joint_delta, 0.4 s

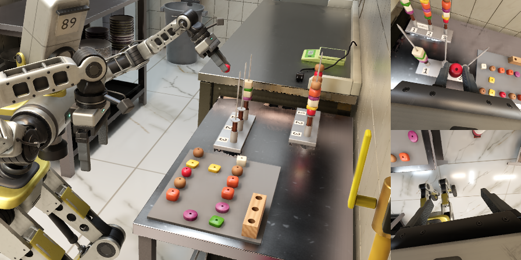R joints 7 129 27 114 -40 99 -144, 279 -292 276, 0 0 -100, 0 -100 0, 110. L joints 88 69 -49 96 -100 86 15, 524 382 271, 70 -11 -71, -16 -99 0, 29. Torso joints 237. Base. Camera 603 -1158 812, -10 88 -46, 99 14 5

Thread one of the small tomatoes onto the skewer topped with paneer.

L574441508242480537296498 B500500500
